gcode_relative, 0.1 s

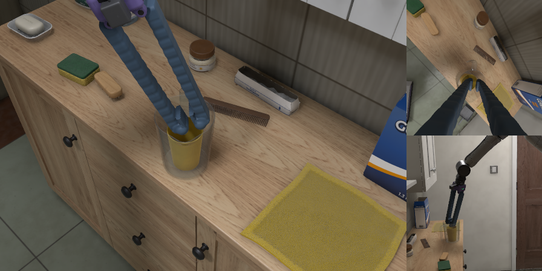R 502 -756 141, 0 -36 -93, 0 -93 36, 12. Camera -92 -752 744, 67 -4 -74, -5 -100 1

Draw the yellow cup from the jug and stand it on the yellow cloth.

G91 G1 X-0.1 Y0.8 Z-2.5 A1.1 B0.0 C0.0 S16.4
